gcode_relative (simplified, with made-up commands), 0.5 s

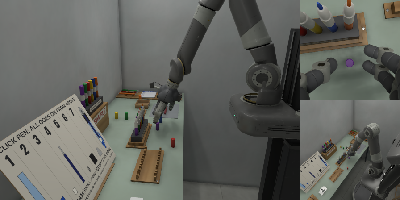R 490 -113 75, 37 -7 -93, -17 -99 1, 45, tips 0 -35 176, 30 32 178, 0 34 179, -30 125 157. Base. Camera 365 950 522, 15 -94 -32, -99 -15 -1

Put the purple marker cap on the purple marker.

G91 G1 X0.7 Y-0.8 Z-35.7 A0.0 B0.0 C0.0 S17.0
M100 (thumb) 0.0 14.1 0.1
M100 (index) 0.0 -13.2 0.0
M100 (middle) 0.0 -13.8 -0.1
